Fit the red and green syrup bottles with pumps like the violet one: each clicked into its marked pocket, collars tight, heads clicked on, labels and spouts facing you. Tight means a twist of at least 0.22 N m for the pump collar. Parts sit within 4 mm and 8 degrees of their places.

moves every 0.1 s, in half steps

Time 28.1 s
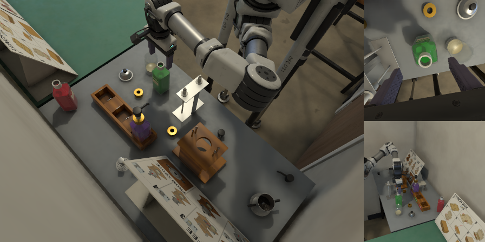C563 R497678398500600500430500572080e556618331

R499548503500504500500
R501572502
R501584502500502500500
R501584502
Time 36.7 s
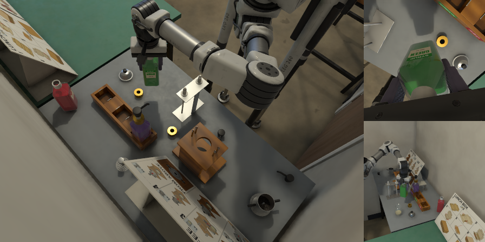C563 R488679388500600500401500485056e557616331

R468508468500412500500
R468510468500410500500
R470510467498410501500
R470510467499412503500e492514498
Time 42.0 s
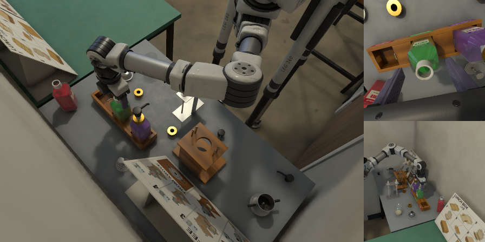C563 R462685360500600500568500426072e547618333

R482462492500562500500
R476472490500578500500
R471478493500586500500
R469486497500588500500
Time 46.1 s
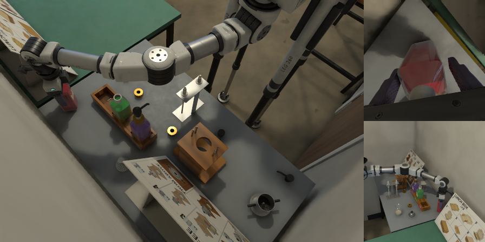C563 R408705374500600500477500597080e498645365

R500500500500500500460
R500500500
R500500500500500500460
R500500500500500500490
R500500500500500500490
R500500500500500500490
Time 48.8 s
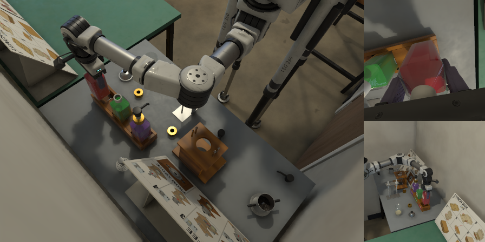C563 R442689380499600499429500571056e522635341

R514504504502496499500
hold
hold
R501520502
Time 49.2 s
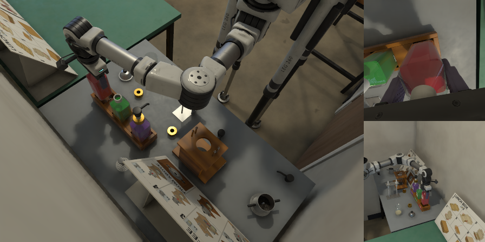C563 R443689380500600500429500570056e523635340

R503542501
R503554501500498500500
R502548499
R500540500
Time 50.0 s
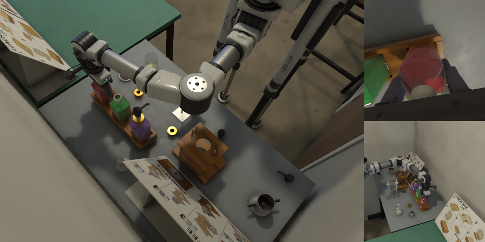C563 R443702380500600500428500569056e523642340

R499540498
R498540501
hold
hold
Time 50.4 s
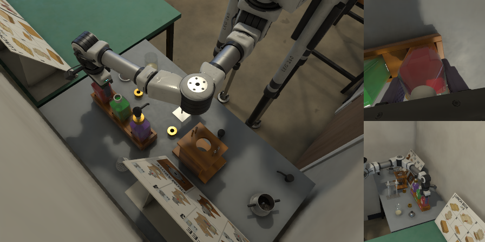C563 R443703380499600500428500570056e523642340

R500528500
R500514500
R498502501
R498492501
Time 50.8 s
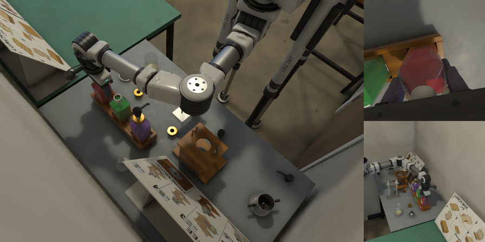C563 R443703380499600500428500570056e524642340

R498490501
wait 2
R498496501501500497516
R498498501
hold
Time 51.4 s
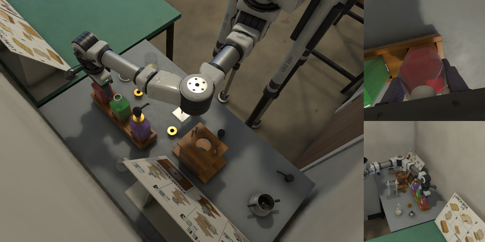C563 R443703380499600500428500570056e524642340

hold
hold
hold
hold
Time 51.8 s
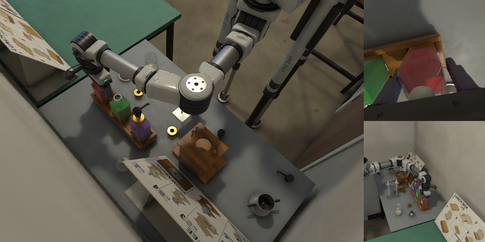C563 R443702380500600500428500570072e523642340

hold
R500472500
R500440500
R500402500
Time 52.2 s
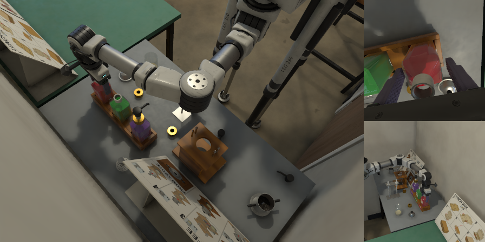C563 R443694380500600500428500570072e523639340

R500386500
R500398500
R500428500
R499462498
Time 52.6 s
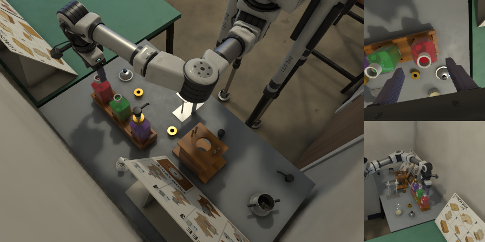C563 R443676380500600500428500570072e524629342

hold
hold
hold
hold
B499499500
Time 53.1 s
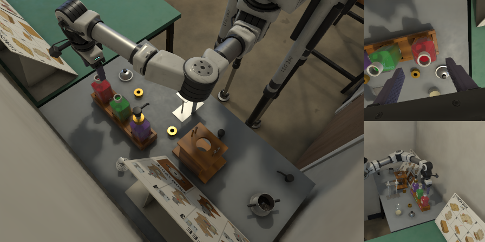C563 R443675380500600500428500570072e523628342

B492495500
B480488500
B466480500
B456474500
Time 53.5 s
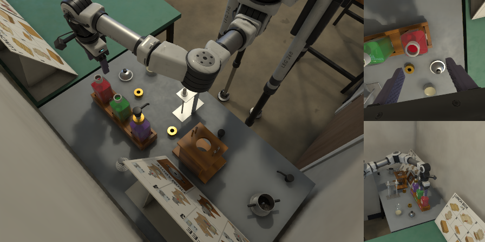C563 R445675391500600500428500570072e525628350

B454472500
B459475500
B470482500
B484491500
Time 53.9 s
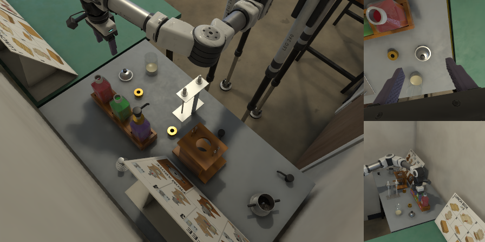C563 R449675409500600500428500570072e530628369

hold
hold
hold
hold
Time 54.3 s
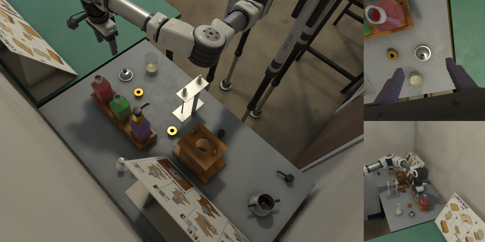C563 R449675408500600500428500570072e530628370

hold
hold
R522498486500500500468
R550492470
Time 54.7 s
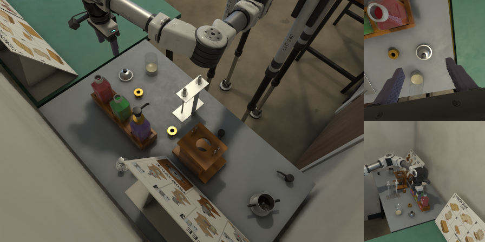C563 R452675407500600500428500570072e531628369

R582486449
R601484439
R613484432
R615484431
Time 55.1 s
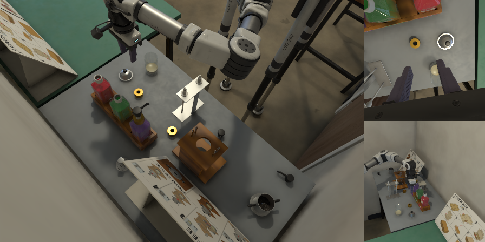C563 R473671394499600500428500570040e551627360

R617484430
R617484430e634478485
R617486430e638474496
R617488430501500497500
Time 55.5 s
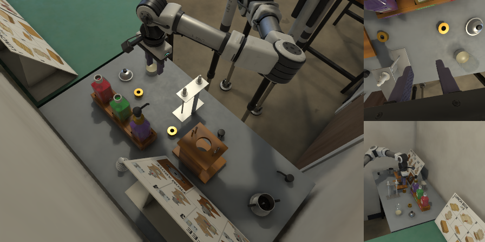C563 R497668380499600499428500570040e579624356

R615496431
R608502435e623502518
R586510449e599486525
R561512466e567486522
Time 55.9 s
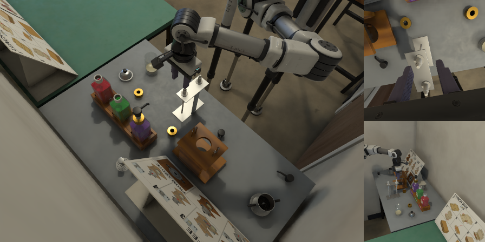C563 R517669368500600500428500570040e604624359

R531510482
hold
hold
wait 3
R499500498
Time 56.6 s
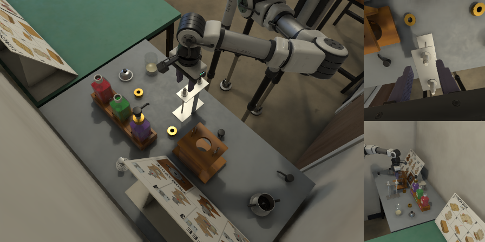C563 R519670367500600500429500570040e608624360

hold
hold
hold
R502516503
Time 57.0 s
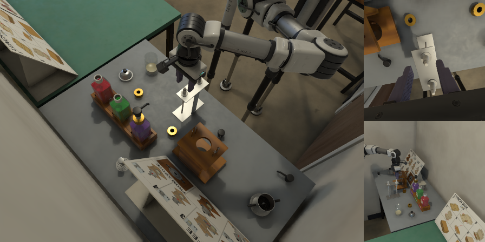C563 R519670366500600500428500570040e608624360

R502534508
R502548508
R502550503
R501542502
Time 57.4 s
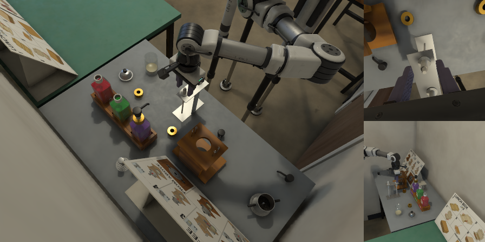C563 R519680367500600500428500570040e608628359

R500532500
R500518500
R500506500
hold
R500498500500500500460
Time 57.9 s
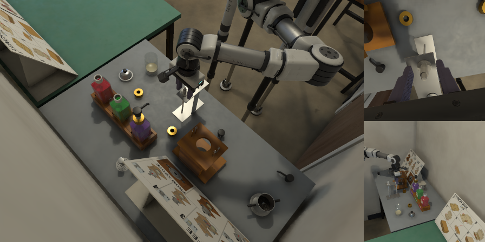C563 R519683368500600500428500570040e609630359

hold
R500500500
hold
hold
hold
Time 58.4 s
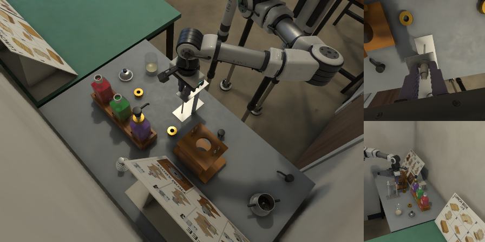C563 R519683368500600500428500570013e609630359

hold
hold
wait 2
R500474500
R500446500
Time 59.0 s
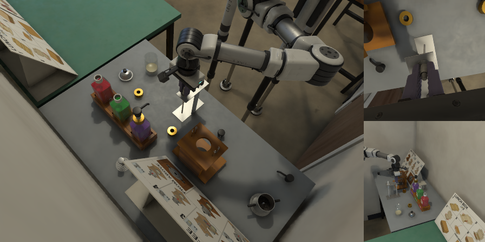C563 R519681368500600500428500570012e609629359

R500420500
R499406498
R499398498
R500398500
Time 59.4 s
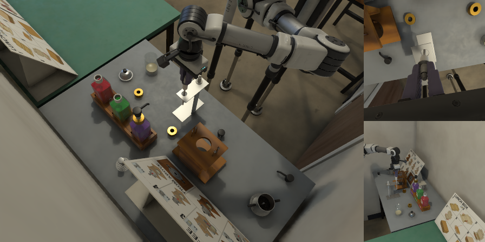C563 R519663367500600500429500570012e608621361

R500398500
R497400499
R490410499e480452514
R477426497500498500500
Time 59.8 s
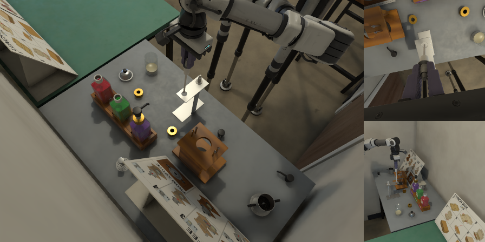C563 R519642367500600500429500570012e604611363

R448452493
R415476488
R388494485
R376504483
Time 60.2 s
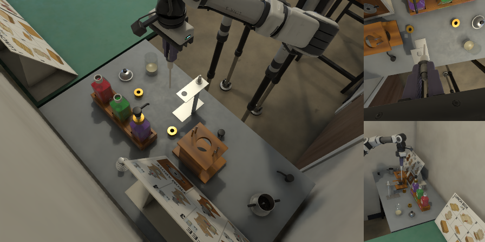C563 R503635365501600501428500570012e588606363

R371508483
R368512482
R371514483
R378518484
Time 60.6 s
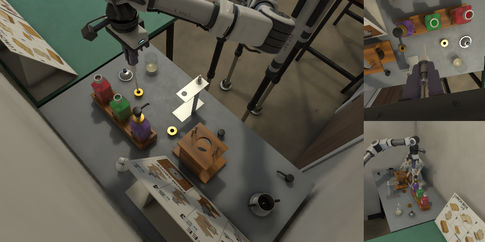C563 R477637362501600501428500570012e562606364

R404516488
R432514490
R467508494
R489504497
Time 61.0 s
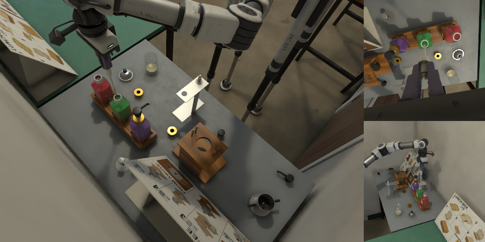C563 R462640360501600501428500570012e547609368

R499502498498500501500
hold
R500504500
R505520504
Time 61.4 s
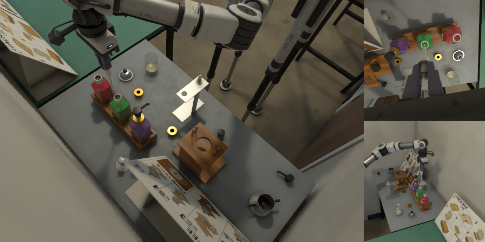C563 R462640360500600500428500570012e547609368

R508542507
R506572506
R502592503e516534480
R500602500
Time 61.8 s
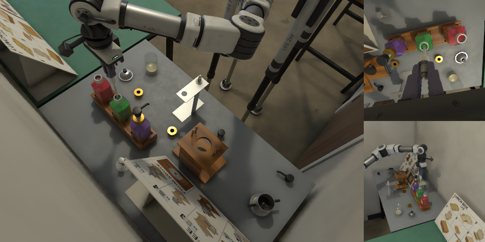C563 R463653361500600500428500569012e551614364

R502600499
R500586500
R500570500
R500554500
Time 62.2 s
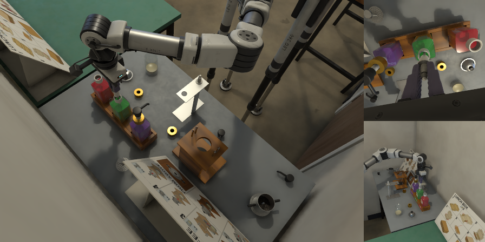C563 R463672361500600500428500569012e552622361

R500546500
R501540502
R501536502
R500520500
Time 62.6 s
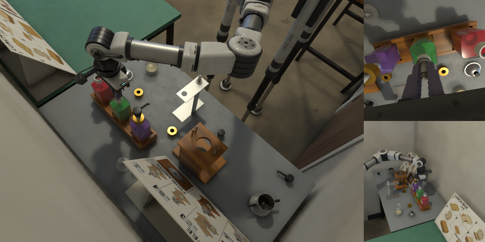C563 R463680361500600500428500569012e553626360

R500508500
hold
hold
R500504500500502500520
hold
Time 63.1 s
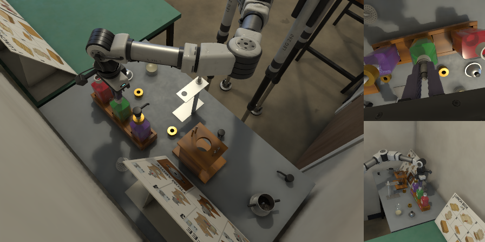C563 R463681361500600500428500570012e553626360

hold
hold
hold
hold
hold
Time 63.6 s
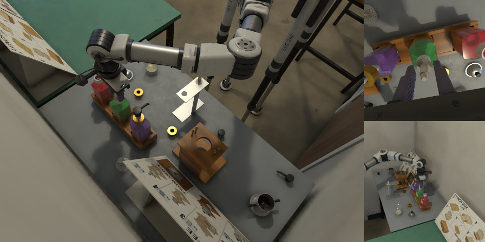C563 R463681361500600500428500570032e553627359

hold
R500476500
R503452501500500500508
R512438505
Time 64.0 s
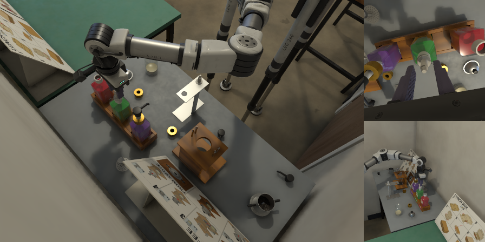C563 R463675361500600500429500570032e553624360

R529442507
R563458515
R595474522502498499500
R615488529
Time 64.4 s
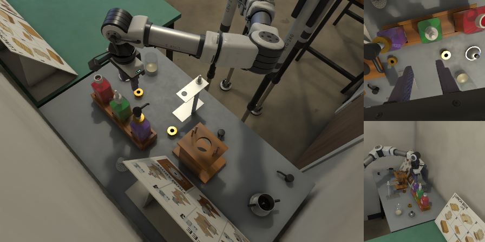C563 R478667365500600500428500569040e564619359

R623496532
R624500533
R626502532
R624502533
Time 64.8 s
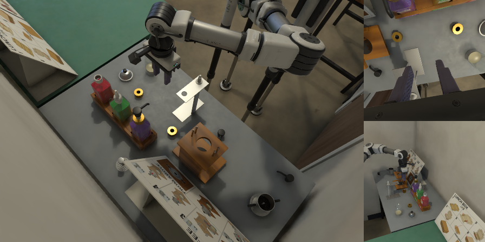C563 R503667371499600499428500569040e589618358

R624504533
R621508535e620508529
R614512535e614512535
R590514530
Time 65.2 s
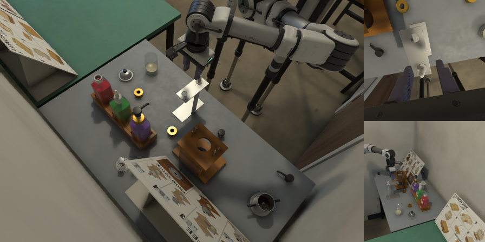C563 R527668378499600499428500569040e613620363

R561514523
R530510513
hold
R502500499
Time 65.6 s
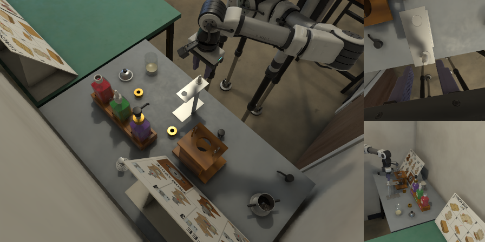C563 R533670380500600500428500569040e621622367

hold
R500504500
R499518503
R500534504
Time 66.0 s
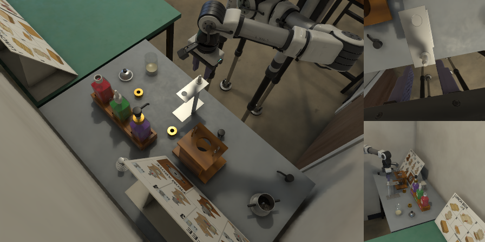C563 R533672381500600500428500569040e621623366

R500546504
R501548502
R501542502
R501530502
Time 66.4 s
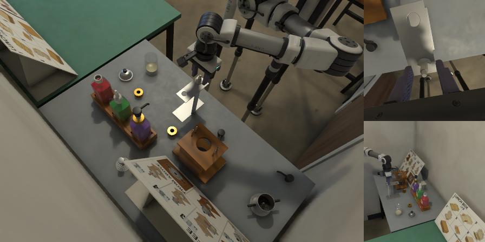C563 R533682381500600500428500569040e621627365

R500516500
hold
hold
R500500500500500500460
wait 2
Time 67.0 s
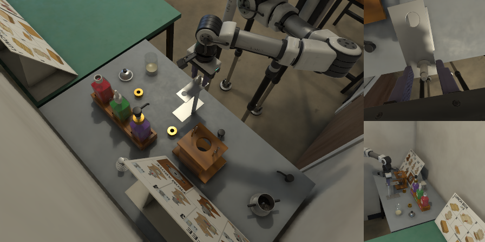C563 R533683381500600500428500569039e621628365

hold
hold
hold
hold
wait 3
